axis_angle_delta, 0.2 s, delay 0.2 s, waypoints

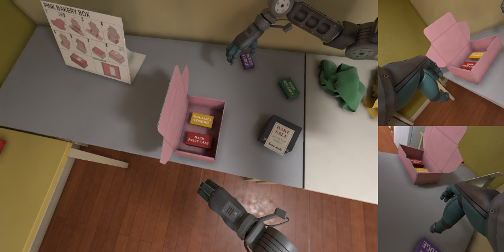R 466 -267 903, 2 9 -100, 85 53 6, 78, tips 15 0 125, 21 93 126, 4 93 125, -13 93 121. L 508 289 932, 32 -17 -93, -80 47 -37, 49, tips 15 -15 124, 21 -79 125, 4 -79 125, -13 -79 122. Base. Camera 541 273 1545, 14 -29 -95, -98 -18 -9

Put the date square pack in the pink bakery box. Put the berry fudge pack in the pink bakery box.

right position: -4.1 -6.7 0.0; rotation: -0.35 0.10 -0.93 11.9; gripper: 7.9; thumb: 0.0 0.0 0.0; index: 0.0 0.1 0.0; middle: -0.1 0.0 0.0; ring: 0.0 0.0 0.0
left position: 0.0 0.0 0.0; rotation: 0.99 -0.11 -0.10 0.2; gripper: 4.9; thumb: 0.0 0.0 0.0; index: 0.0 0.0 0.0; middle: 0.0 0.0 0.0
base: 0.0 0.0 0.0
